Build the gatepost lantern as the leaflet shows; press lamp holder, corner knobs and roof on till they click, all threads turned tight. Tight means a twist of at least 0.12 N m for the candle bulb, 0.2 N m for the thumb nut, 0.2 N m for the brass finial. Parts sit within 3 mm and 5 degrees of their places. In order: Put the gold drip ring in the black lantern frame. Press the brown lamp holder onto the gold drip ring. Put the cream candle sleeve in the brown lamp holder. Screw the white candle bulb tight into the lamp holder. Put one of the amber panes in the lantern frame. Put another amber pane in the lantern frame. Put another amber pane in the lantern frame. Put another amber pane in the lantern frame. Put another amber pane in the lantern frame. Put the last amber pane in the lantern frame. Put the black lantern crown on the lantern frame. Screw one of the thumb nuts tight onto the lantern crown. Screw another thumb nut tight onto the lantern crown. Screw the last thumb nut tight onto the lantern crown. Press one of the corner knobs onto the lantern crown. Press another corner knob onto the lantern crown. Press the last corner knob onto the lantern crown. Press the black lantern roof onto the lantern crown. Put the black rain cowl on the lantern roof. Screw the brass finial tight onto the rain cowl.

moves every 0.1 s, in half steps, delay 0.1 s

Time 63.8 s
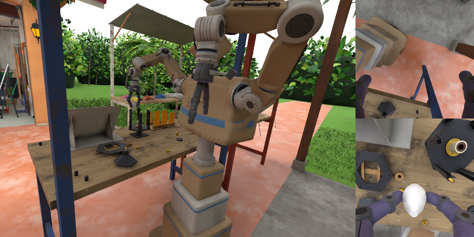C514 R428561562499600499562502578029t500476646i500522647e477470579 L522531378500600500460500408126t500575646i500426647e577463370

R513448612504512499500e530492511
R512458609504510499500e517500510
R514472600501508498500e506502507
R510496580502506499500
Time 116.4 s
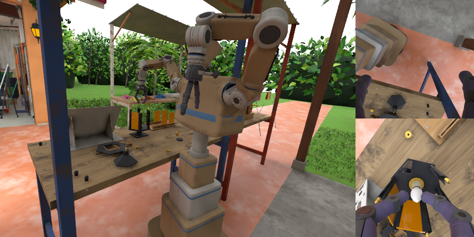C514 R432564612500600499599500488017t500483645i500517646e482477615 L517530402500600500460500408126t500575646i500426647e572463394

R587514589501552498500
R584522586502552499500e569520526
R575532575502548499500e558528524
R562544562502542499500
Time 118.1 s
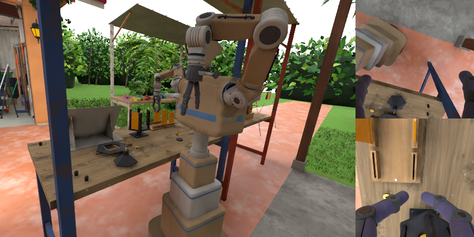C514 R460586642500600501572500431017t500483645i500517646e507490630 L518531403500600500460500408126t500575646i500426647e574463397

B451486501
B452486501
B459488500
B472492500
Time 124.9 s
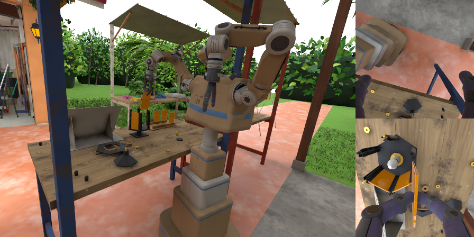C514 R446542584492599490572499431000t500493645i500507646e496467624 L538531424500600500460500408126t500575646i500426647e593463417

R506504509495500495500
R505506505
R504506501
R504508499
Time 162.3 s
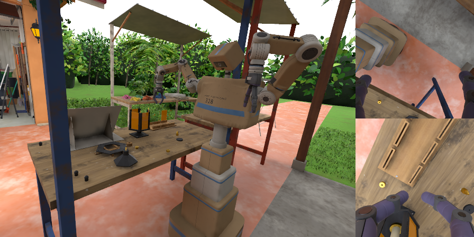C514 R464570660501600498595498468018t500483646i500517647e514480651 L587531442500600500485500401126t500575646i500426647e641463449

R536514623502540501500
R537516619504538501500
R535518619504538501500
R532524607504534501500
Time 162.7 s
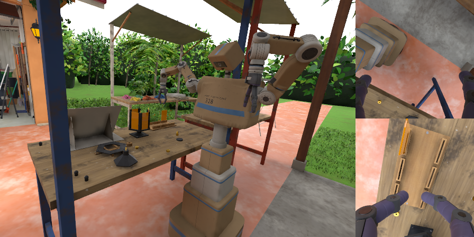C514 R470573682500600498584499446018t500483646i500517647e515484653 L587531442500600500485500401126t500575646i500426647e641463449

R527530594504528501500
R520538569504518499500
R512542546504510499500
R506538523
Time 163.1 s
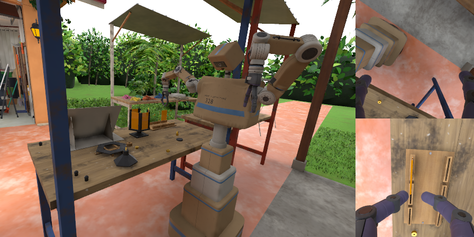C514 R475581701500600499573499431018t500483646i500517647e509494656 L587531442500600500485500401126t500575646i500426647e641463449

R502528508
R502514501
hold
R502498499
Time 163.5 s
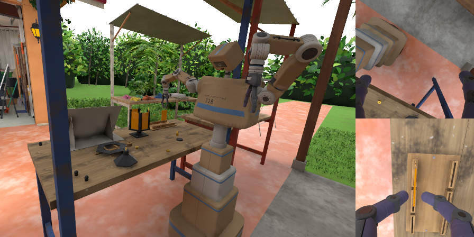C514 R475587703500600500572500431018t500483646i500517647e508499657 L587531442500600500485500401126t500575646i500426647e641463449

hold
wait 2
R504516499
R504534499499500502500
R501542498
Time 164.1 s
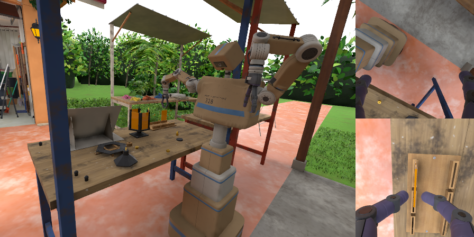C514 R475588703500600500572500431018t500483646i500517647e508500658 L587531442500600500485500401126t500575646i500426647e641463449

R502540499
R502532499
R502522499
hold
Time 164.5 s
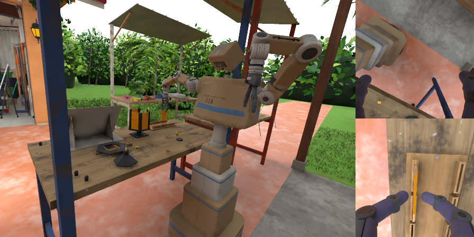C514 R475597702499600499572500431018t500483646i500517647e507506659 L587531442500600500485500401126t500575646i500426647e641463449

R502500499
hold
hold
Rt500505500i500495500
hold
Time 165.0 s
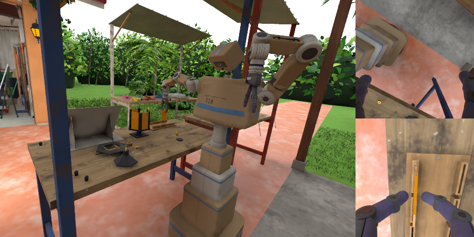C514 R475599702499600499572500431016t500484646i500517647e507507659 L587531442500600500485500401126t500575646i500426647e641463449

Rt500505500i500495500
Rt500505500i500495500
Rt500505500i500495500
Rt500505500i500495500
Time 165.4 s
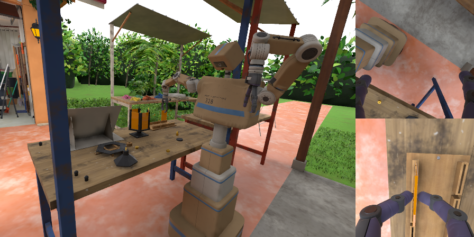C514 R475599702499600499572500431004t500490646i500511647e507507659 L587531442500600500485500401126t500575646i500426647e641463449

Rt500505500i500494500
Rt500505497i500491496
Rt500514492i500477487
Rt500523486i500466477
R504496499t500525485i500465476
R504492499t500525485i500465476
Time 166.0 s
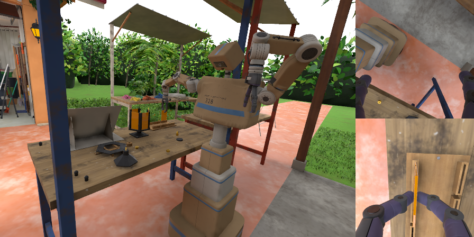C514 R475599702499600499572500431000t500493645i500507646e507507659 L587531442500600500485500401126t500575646i500426647e641463449

R504478499
R502454499
R500432494500498500500
R495418483500492500500
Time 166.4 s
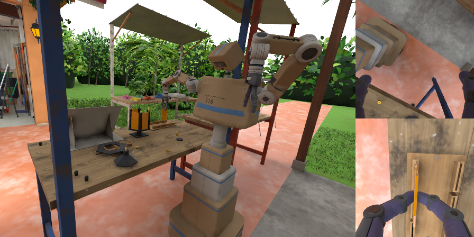C514 R475593702499600500572500431000t500494645i500507646e508504659 L587531442500600500485500401126t500575646i500426647e641463449

R486414460502476499500
R474420432501454498500
R464426410501436498500
R459436399501426498500e506436466
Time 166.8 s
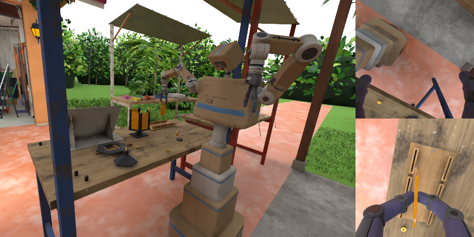C514 R471575692500600502587501450000t500494645i500507646e510489654 L587531442500600500485500401126t500575646i500426647e641463449

R455442390501418498500
R455446392502418499500
R455448390502418499500
R457446391502418499500
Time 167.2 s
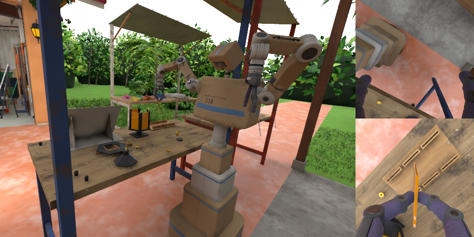C514 R459562666499600506599500516000t500494645i500507646e511472643 L587531442500600500485500401126t500575646i500426647e641463449

R457448391501418502500e492474471
R455446390501416502500e491494490
R456446394501418504500e482504494
R455446392501418504500e476494479
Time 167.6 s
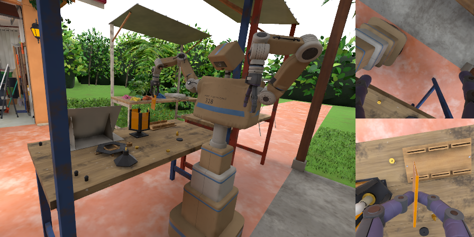C514 R451552645495600507576499565000t500494645i500507646e510468639 L587531442500600500485500401126t500575646i500426647e641462449

R459450399501424502500e472488470
R463452404501432502500e470488464
R468462417499452502500e474488463
R474472430499470502500
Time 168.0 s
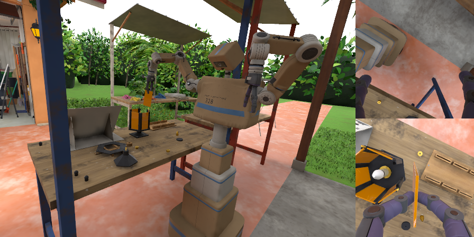C514 R442542623490599505533499594000t500494645i500507646e504466633 L587531442500600500485500401126t500575646i500426647e641462449

R481486451499486502500
R488502470498494501500
R496508486
R501504496
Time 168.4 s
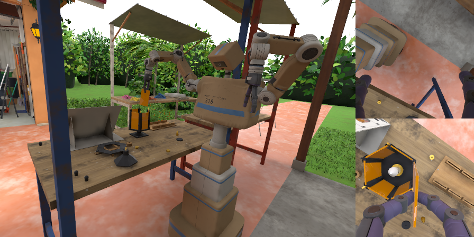C514 R438541614489599503523499597000t500494645i500507646e500464626 L587531442500600500485500401126t500575646i500426647e642462449

hold
R504496501
hold
R506498500
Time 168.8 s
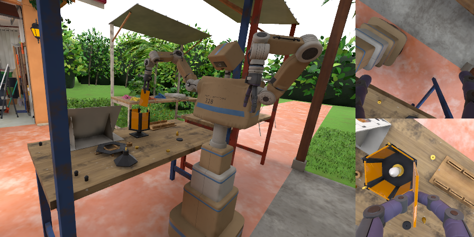C514 R438542614489599503523500597000t500494645i500507646e500465627 L587531442500600500485500401126t500575646i500426647e642462449

R508502500502502501500
R510504499
R510504497504502501500
R508506498
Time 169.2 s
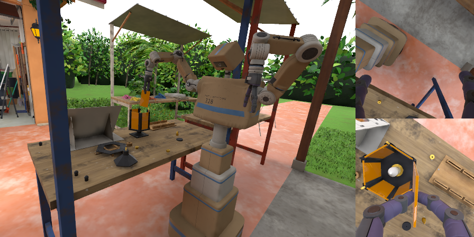C514 R439543614489599504524498597000t500494645i500507646e500465628 L587531442500600500485500401126t500575646i500426647e642462449

R506508500
R504508501
R502508501
R500508500
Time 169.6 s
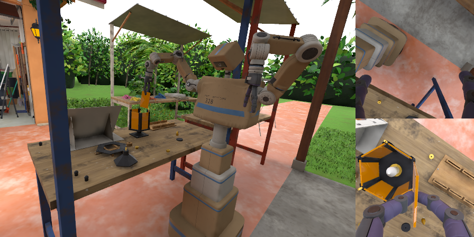C514 R439545613489599506525497597000t500494645i500507646e500466628 L587531442500600500485500401126t500575646i500426647e642462449

R500506500
R502506501
R508504500499500498500
R508502500
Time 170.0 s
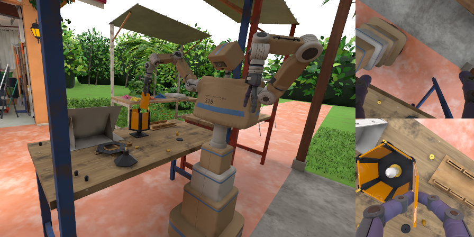C514 R439547614489599506525497597000t500494645i500507646e499467629 L587531442500600500485500401126t500575646i500426647e642462449

R502502499498500494500
R496502501496500491500
R494504502496500493500
R497506503498500494500
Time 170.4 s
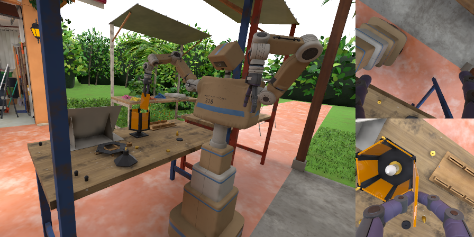C514 R439549614494600504525498597000t500494645i500507646e496468627 L587531442500600500485500401126t500575646i500426647e642463449

R499506502
R501502502499500498500
hold
hold
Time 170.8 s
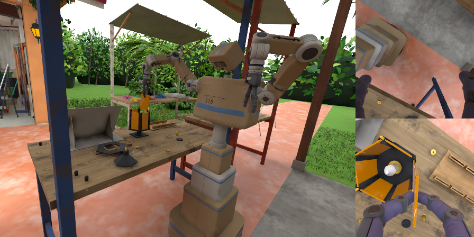C514 R438550614497600503525498597000t500494645i500507646e494469626 L587531442500600500485500401126t500575646i500426647e642463449

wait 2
R498512501499500496500
R492528502498500494500
R492540502498500494500
R497550503
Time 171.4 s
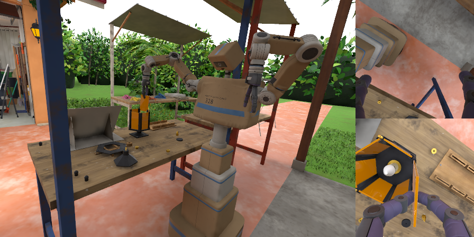C514 R437553614499600503525498597000t500494645i500507646e491470625 L587531442500600500485500401126t500575646i500426647e642463449

R501562502 L504498501
R502568501
R504568501
R504566501
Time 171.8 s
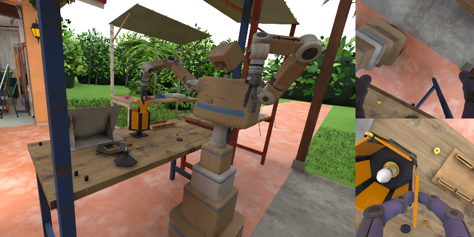C514 R436567614501600502524498597000t500494645i500507646e486477627 L587530442500600500485500401126t500575646i500426647e642463449

R504556501
R504542501
R504526501
R504514501
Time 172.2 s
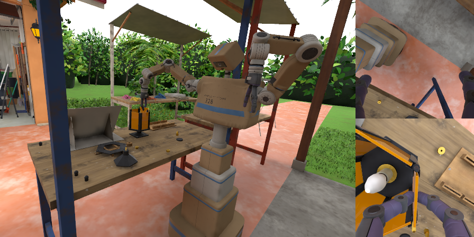C514 R436580614501600502524498597000t500494645i500507646e483484630 L587531442500600500485500401126t500575646i500426647e642463449

R504506501
Rt500519489i500472483
R502498501t500507497i500490496
Rt500499500i500501500
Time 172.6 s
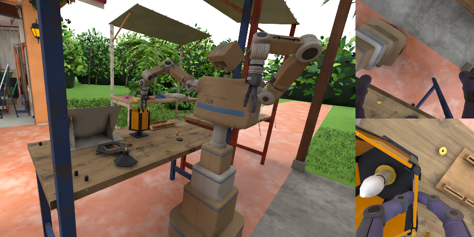C514 R436582614500600502524498597000t500493645i500507646e482486630 L587531442500600500485500401126t500575646i500426647e642463449

Rt500497500i500503500
Rt500496500i500505500
Rt500493500i500507500
Rt500493500i500505500
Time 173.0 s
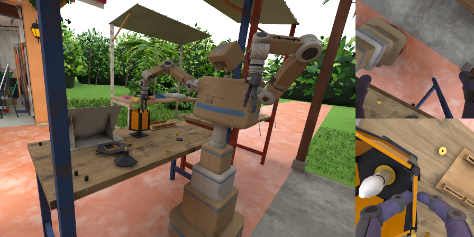C514 R436583614501600502524498597006t500489646i500511646e482486630 L587530442500600500485500401126t500575646i500426647e642462449

Rt500496500
Rt500499500
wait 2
R504476501
R504452501500502500500t500494500i500507500
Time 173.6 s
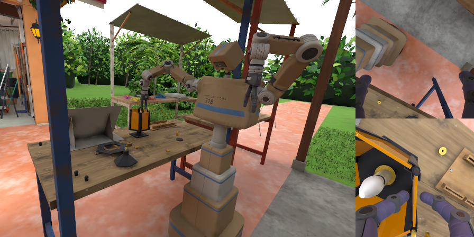C514 R436583614500600502524498597015t500484646i500515646e482486630 L587531442500600500485500401126t500575646i500426647e642463449

R504430499500506500500t500482500i500518500
R503418497500514500500i500517500
R504426493500532500500i500512500
R505446488499548498500
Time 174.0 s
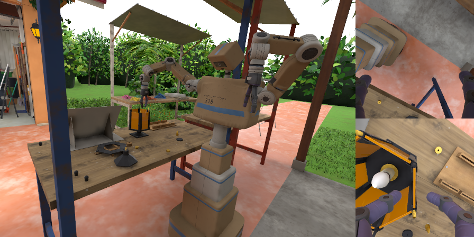C514 R436570614500600502529498596043t500469646i500529647e486479628 L587531442500600500485500401126t500575646i500426647e642463449

R504468484499548498500
R504482483500540500500
R506492482500532500500
R507498486500522500500
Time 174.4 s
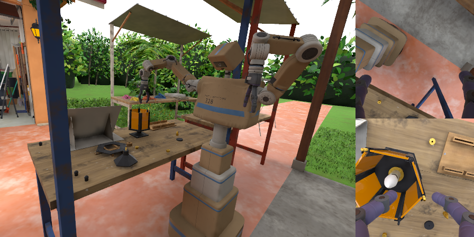C514 R436562611501600502559498581051t500466646i500534647e487476627 L587531442500600500485500401126t500575646i500426647e642462449

R504498493500512500500
hold
hold
hold
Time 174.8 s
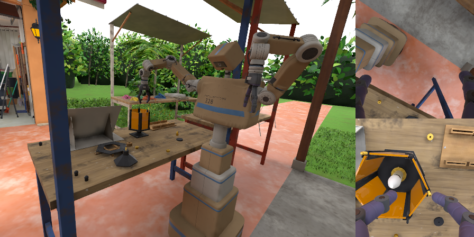C514 R436562609502600502567498574051t500466646i500534647e486477626 L587531442500600500485500401126t500575646i500426647e642462449

B504501503
B511503509
B519506515
B527509521
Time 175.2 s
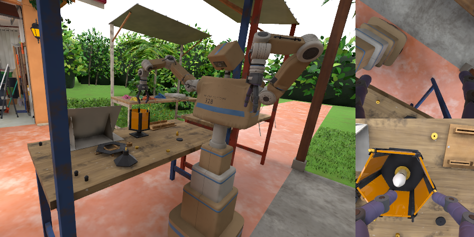C514 R434562604501600501566498575051t500466646i500534647e484477623 L588530440500600500487500401126t500575646i500426647e642463448

B533511526
B538513529
B541514532
B542514534
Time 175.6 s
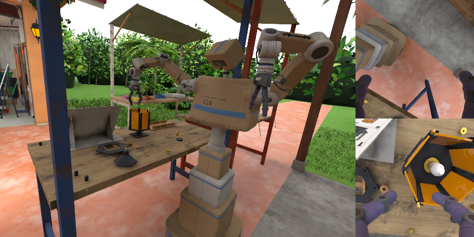C514 R423562576501600502560498580051t500466646i500534647e473477601 L590531425500600500495500400126t500575646i500426647e643463439

B543514534
B543514533
B540513530
B533511526
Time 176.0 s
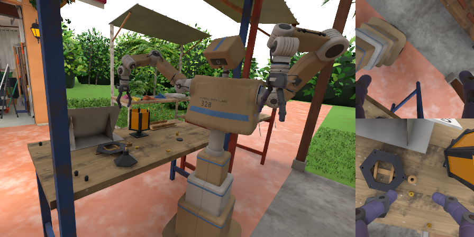C514 R413562542501600502551498586051t500466646i500534647e460477572 L594531408500600500505500400126t500575646i500426647e646463427

B528509522
B521507516
B513504510
R503498503
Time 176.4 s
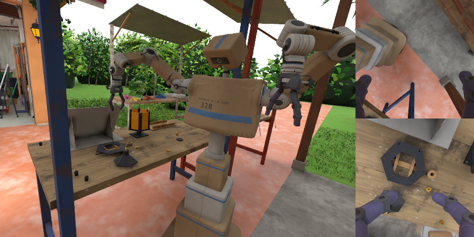C514 R410562521501600502546498589051t500466646i500534647e454477552 L598531398500600500511500401126t500575646i500426647e649462420

hold
hold
hold
hold
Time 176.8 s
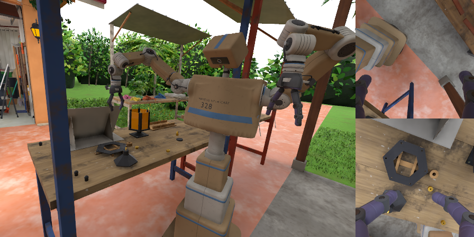C514 R409562520501600502546498589051t500466646i500534647e453477550 L598530398500600500511500401126t500575646i500426647e649462419

hold
hold
hold
R502498501 L502500501
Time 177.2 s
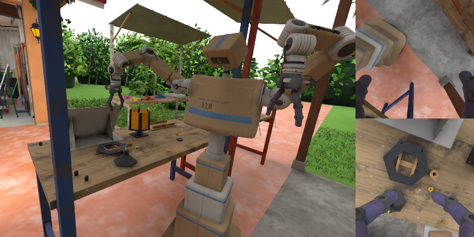C514 R409562520501600502546498589051t500466646i500534647e453477549 L598531398500600500511500401126t500575646i500426647e649462419

R502508501e500508492 L502510501e495512497
R504526501e504520491 L504528501e497530497
R504540501e504532491 L504542501e497542497
R504544499e502536491 L504546501e497546497
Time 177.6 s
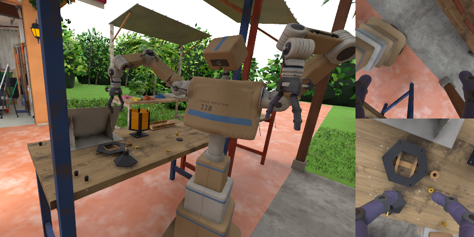C514 R409567520501600502546497589051t500466646i500534647e453479549 L598535398500600500511500401126t500575646i500426647e649466418

R502538501e502534491 L502540501e498542499
R502528501e504528491 L502530501e496536501
R504512501e504512493 Le496520501
R504500501
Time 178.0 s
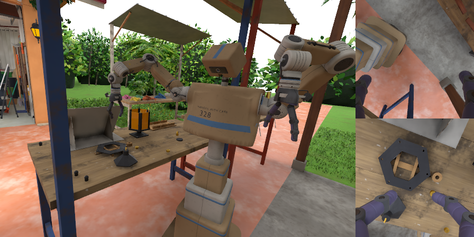C514 R409575520501600502546498589051t500466646i500534647e454486547 L598543398500600500511500401126t500575646i500426647e649475418

hold
hold
hold
R501504496500518500500
R503512489498540501500
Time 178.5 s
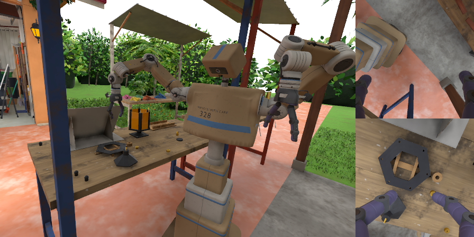C514 R409575520501600502546498589051t500466646i500534647e454486547 L598543398500600500511500401126t500575646i500426647e649475418

R509522479498560501500
R515530469501576502500
R518534466501584502500
R518538466499586502500
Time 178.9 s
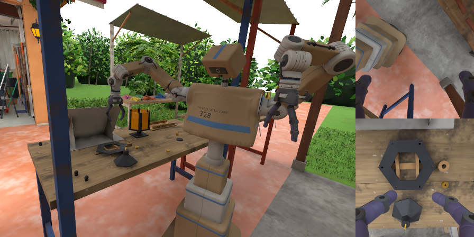C514 R410580515501600501578498562051t500466646i500534647e451491547 L598543398500600500511500401126t500575646i500426647e649475418

R519542470498590501500
R517542471498588501500
R516540473501586502500
R514542476501584502500
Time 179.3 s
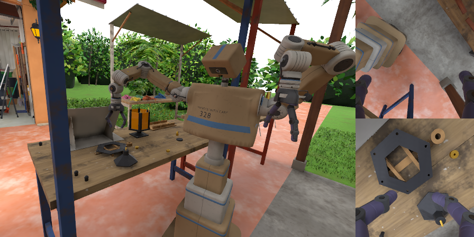C514 R414589508501600500600499502051t500466646i500534647e446499548 L598543398500600500511500401126t500575646i500426647e649475418

R513540480499578502500 L504500501
R511536485498568501500
R510538489498556501500
R506538492500542500500
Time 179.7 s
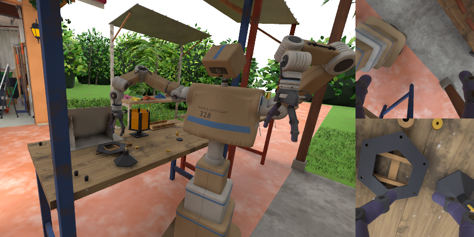C514 R416600503500600500582500442051t500466646i500534647e442507545 L598543398500600500511500401126t500575646i500426647e649475418

R505532497500524500500
R503524497
R504512501
hold
